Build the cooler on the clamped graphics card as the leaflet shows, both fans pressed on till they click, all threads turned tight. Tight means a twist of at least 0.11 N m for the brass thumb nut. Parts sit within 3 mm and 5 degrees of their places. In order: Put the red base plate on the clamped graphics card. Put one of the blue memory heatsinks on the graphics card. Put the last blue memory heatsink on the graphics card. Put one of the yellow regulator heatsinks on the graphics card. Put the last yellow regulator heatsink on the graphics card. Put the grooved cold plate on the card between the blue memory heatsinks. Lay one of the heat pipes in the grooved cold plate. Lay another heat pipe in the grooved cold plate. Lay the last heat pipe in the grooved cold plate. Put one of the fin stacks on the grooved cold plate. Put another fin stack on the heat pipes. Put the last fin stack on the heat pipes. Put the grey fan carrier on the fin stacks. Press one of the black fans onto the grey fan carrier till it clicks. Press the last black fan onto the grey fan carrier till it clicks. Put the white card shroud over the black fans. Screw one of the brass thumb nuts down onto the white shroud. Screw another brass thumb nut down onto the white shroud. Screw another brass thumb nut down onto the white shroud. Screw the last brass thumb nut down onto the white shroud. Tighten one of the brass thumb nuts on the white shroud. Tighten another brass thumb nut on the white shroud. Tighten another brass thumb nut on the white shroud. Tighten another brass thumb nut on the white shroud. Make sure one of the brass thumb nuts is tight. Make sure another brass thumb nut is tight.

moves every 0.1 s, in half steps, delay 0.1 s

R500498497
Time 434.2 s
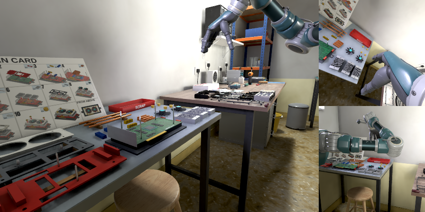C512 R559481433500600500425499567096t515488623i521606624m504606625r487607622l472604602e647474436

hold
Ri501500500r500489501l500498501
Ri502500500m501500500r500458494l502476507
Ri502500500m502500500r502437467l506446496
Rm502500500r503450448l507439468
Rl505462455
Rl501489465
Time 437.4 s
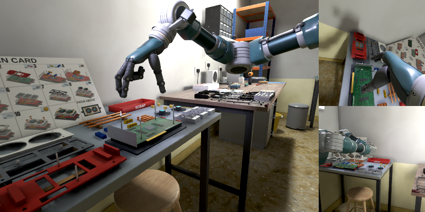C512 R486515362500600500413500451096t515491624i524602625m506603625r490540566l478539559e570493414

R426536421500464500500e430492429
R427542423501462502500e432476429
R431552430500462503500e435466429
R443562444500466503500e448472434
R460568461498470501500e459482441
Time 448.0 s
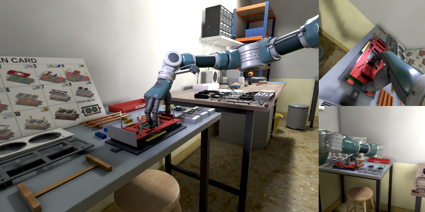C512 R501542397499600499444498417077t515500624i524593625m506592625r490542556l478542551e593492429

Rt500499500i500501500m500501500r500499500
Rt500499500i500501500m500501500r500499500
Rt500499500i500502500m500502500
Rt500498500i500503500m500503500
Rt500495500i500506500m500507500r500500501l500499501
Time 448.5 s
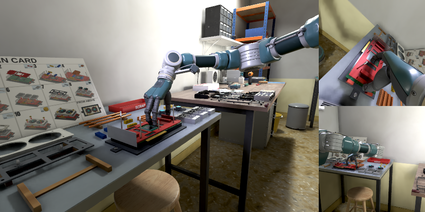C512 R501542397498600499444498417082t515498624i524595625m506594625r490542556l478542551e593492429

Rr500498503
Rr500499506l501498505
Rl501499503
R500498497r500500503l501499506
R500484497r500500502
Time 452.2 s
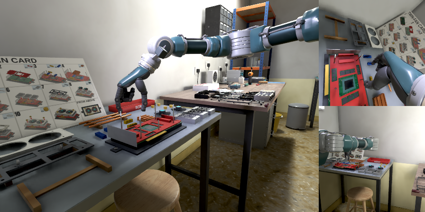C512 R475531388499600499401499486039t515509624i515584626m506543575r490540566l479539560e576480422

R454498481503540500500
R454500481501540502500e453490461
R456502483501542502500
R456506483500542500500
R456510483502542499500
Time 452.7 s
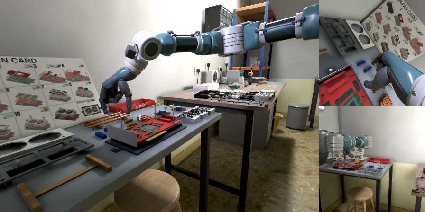C512 R463531384500600500402500521039t515509624i515584626m506543575r491540566l479539560e564478412

R457516482502540499500
R460520482501540502500
R467528486501540502500
R474534488501540502500
R482538492500538500500
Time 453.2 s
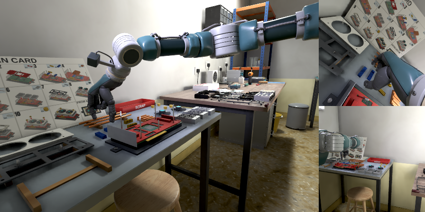C512 R454537381500600500416500554039t515509624i515584626m506543575r491540566l479539560e553481397

R490534495500532500500
R497526497502524499500
R500516497503514500500
R502506499501508502500
hold
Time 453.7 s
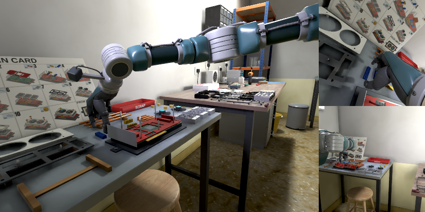C512 R452543380500600501427499569039t515509624i515584626m506543575r491540566l479539560e550484389

R503500500500500500500
hold
hold
R502506499e496494495
R502514499e498500494
R500520500498498501500e498512494
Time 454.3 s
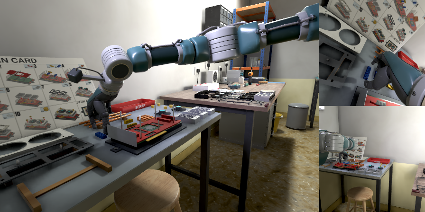C512 R452545380500600501427499568039t515509624i515584626m506543575r491540566l479539560e549484389

R502520499e502522496
R503514500500500500500e500518494
hold
R502500499
hold
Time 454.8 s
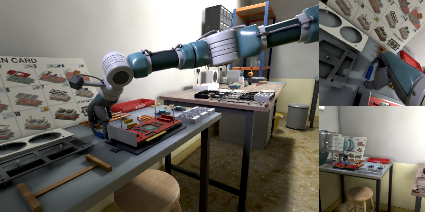C512 R452548380500600500427500568039t515509624i515584626m506543575r491540566l479539560e550487389

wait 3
R503500500
hold
hold
R503498500
hold
hold
Rt500504500i500497500
Rt500509500i500492500
Rt500511500i500489500
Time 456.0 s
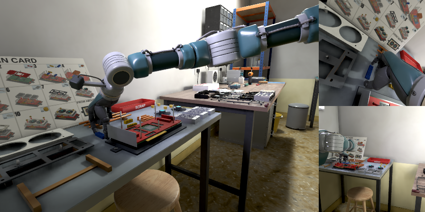C512 R452548381500600500427500568037t515511624i515582626m506543575r491540566l479539560e550487389

Rt500504500i500497500m500500499l500500499
Rt501507499i501494499m500500497r500500497l500500498
Ri501493499l500500497
R502496499t501509499i501491499m500500497r500500497
R502482499t500509499i500491499m500500497r500500497l501500497
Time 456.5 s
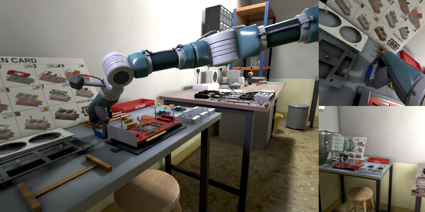C512 R452548381500600500427500568029t515517624i515577626m506543572r491540563l479539557e550487389

R502462499m500500497
R502436499500498500500m500500497r499500497l501501498
R506418498i501491499m500500497r499500497l500500498
R516404494500496500500
R532402494500496500500m500500497r500501497l500500498e517448541
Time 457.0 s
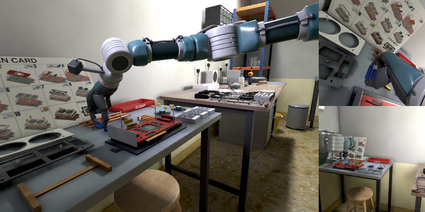C512 R453534380500600500426500567029t515517624i515577625m506543567r490540559l479540554e551479393

R560416490500494500500
R584440487
R602472483499496498500m500501498r500501499l500501499
R606502482499496498500
R598538481499494498500e550522554
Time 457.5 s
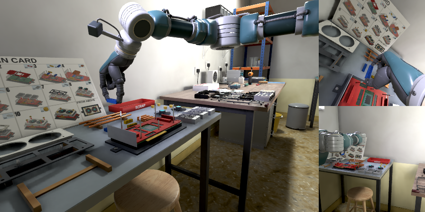C512 R471519377499600500424499564029t515517624i515577625m506544564r490541557l479540552e561474409

R582564484500494497500m500501499r499502499l500501499e539528538
R552580489500496497500
R526578493
R509560495499498498500
R505540496
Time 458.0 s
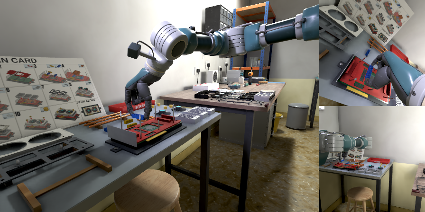C512 R485535375500600500421500562030t515517624i515577625m506545562r490543556l478542551e568482415

R502518499500498500500
hold
hold
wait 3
R497498497
hold
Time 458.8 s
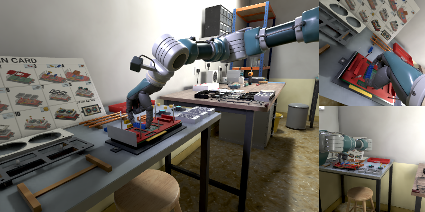C512 R485539375500600500421500561030t515517624i515577625m506545562r490543556l478542551e568484415

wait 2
R502500499
R502504499
R503508500498500501500
R503510500
R502510499
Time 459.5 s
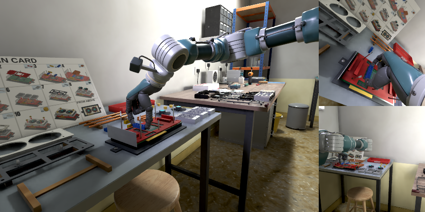C512 R485540375500600499421500561030t515517624i515577625m506545562r490543556l478542551e568484415

R500510497
R500510497
R502508499
R502508499
hold
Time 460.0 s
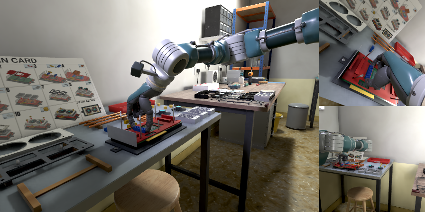C512 R485542375500600499421500561030t515517624i515577625m506545562r490543556l478542551e569486415

R500500497
hold
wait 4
Rt499507499i501493499
Rt500503500i501497500
Rt500499500i500501500
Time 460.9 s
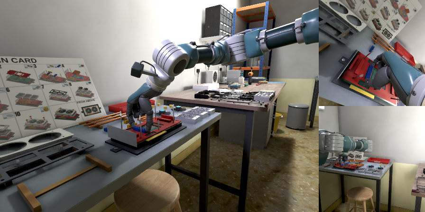C512 R485542375500600499421500561030t514516624i515577625m506545562r490543556l478542551e569486415

Ri500501500
Rt501498500i500502500
Ri500503500
Rt500497500i500504500
Rm500499502r500499502l500499501
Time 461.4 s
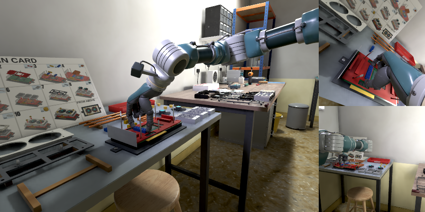C512 R485542375500600499421500561034t515514624i515580625m506545562r490543556l478542551e569486415

R502496499m500498506r500498504l500499504
R500486497m500498507r500499503l500499503
R499474498m500499507r500499506l501499505
R483464507m500500506l501500503
R463462519500504500500r500500504l500500503
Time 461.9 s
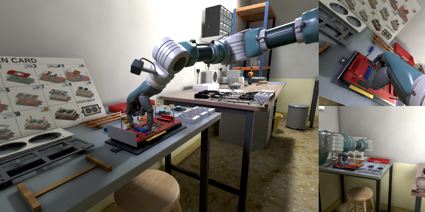C512 R485539375500600499421500561036t515512624i515582625m506543571r490541562l478540556e568484415

R438474530500506500500r500500502l500500502
R422496539503506500500r500500502
R415512543503506500500l501500501e459500456
R415520543501506502500l501500501e461504452
R427524538e461504452
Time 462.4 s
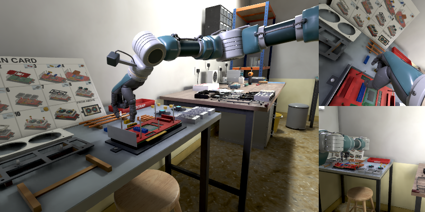C512 R468536384500600500424500565036t515511624i515582625m506543574r490541565l478540558e560482406

R440526531501504502500r500499501l500499501e465514451
R460524521501504502500e474512461
R478520511
R491510505
Rl501500500
